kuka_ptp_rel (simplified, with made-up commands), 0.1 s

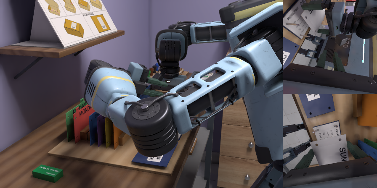R joints 101 14 -93 115 81 -89 11, 337 3 944, 0 0 -100, 100 0 0, 104. L joints 74 46 -59 103 140 -92 2, 331 129 1054, -70 -64 -32, -32 -12 94, 22. Torso joints 468. Base. Camera 73 1080 1357, 31 -90 -31, -95 -32 0

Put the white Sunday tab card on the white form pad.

R: PTP_REL {A1 -0.18, A2 -1.43, A3 0.01, A4 -1.17, A5 -0.11, A6 -0.05, A7 0.26}
R: GRIP(93.9)
